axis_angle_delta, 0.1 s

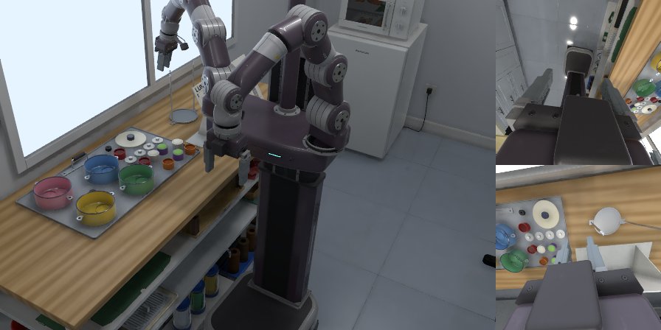R -188 -633 302, 3 -22 -98, -99 -11 0, 32. L 408 57 387, 0 0 -100, 0 -100 0, 94. Base. Camera 1352 652 1174, -72 -41 -56, -51 86 4

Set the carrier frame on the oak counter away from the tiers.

right position: -3.8 -2.8 -0.4; rotation: -0.17 0.03 -0.99 6.1
left position: 0.0 0.0 0.0
